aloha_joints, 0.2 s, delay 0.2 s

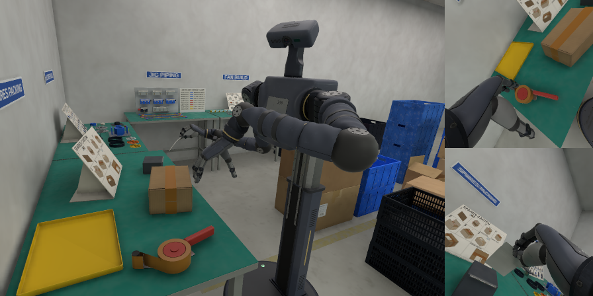R joints -26 9 64 99 124 -41 -92, 304 -618 222, 83 -26 -50, 48 -15 87, 0, tips 17 44 123, 22 54 125, 5 52 125, -12 44 120, -27 50 109. L joints 78 52 -79 129 63 -76 49, 436 125 293, -12 7 -99, -86 49 14, 96, tips 15 12 123, 21 -104 125, 4 -106 125, -13 -107 122, -28 -105 102. Torso joints 816. Base. Camera 773 795 625, -45 -84 -30, -89 45 5
[1.356, 0.902, -1.387, 2.254, 1.104, -1.320, 0.851, 1.00, 0.015, 0.012, 0.123, 0.021, -0.104, 0.125, 0.004, -0.106, 0.125, -0.013, -0.107, 0.122, -0.028, -0.105, 0.102, -0.462, 0.160, 1.115, 1.731, 2.158, -0.707, -1.602, 0.00, 0.017, 0.044, 0.123, 0.022, 0.054, 0.125, 0.005, 0.052, 0.125, -0.012, 0.044, 0.120, -0.027, 0.050, 0.109, 0.816, 0.000, 0.000, 0.000]

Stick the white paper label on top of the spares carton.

[1.350, 0.879, -1.393, 2.245, 1.095, -1.315, 0.843, 1.00, 0.015, 0.012, 0.123, 0.021, -0.106, 0.124, 0.004, -0.106, 0.125, -0.013, -0.107, 0.122, -0.028, -0.105, 0.102, -0.474, 0.168, 1.102, 1.740, 2.162, -0.740, -1.593, 0.00, 0.019, 0.075, 0.106, 0.019, 0.032, 0.114, 0.005, 0.037, 0.116, -0.011, 0.043, 0.119, -0.027, 0.050, 0.109, 0.816, 0.000, 0.000, 0.000]
